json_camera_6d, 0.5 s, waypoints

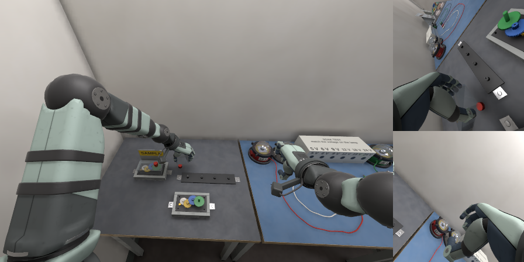R 247 96 452, 3 45 89, 10 -89 44, 30, tips 13 10 91, 13 68 91, 5 37 62, -8 34 55. L -62 131 686, -15 66 74, -97 4 -23, 51, tips 13 -6 105, 18 -69 106, 3 -69 105, -11 -70 102. Base. Camera 629, 0 -75 -66
{"right": {"position": [0.247, 0.096, 0.452], "rotation": [-0.995, -0.074, 0.071, 0.098, -0.890, 0.445], "gripper": 0.030, "thumb": [0.013, 0.010, 0.091], "index": [0.013, 0.068, 0.091], "middle": [0.005, 0.037, 0.062], "ring": [-0.008, 0.034, 0.055]}, "left": {"position": [-0.062, 0.131, 0.686], "rotation": [0.179, 0.752, -0.634, -0.973, 0.040, -0.227], "gripper": 0.051, "thumb": [0.013, -0.006, 0.105], "index": [0.018, -0.069, 0.106], "middle": [0.003, -0.069, 0.105], "ring": [-0.011, -0.070, 0.102]}, "base": [0.000, 0.000, 0.000]}

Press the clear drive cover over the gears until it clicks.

{"right": {"position": [0.247, 0.097, 0.452], "rotation": [-0.995, -0.074, 0.071, 0.098, -0.890, 0.445], "gripper": 0.030, "thumb": [0.012, 0.010, 0.091], "index": [0.013, 0.069, 0.091], "middle": [0.005, 0.037, 0.062], "ring": [-0.008, 0.034, 0.055]}, "left": {"position": [-0.045, 0.154, 0.639], "rotation": [-0.345, 0.695, -0.631, -0.933, -0.182, 0.310], "gripper": 0.036, "thumb": [0.014, -0.028, 0.102], "index": [0.018, -0.056, 0.104], "middle": [0.003, -0.061, 0.104], "ring": [-0.011, -0.067, 0.102]}, "base": [0.000, 0.000, 0.000]}
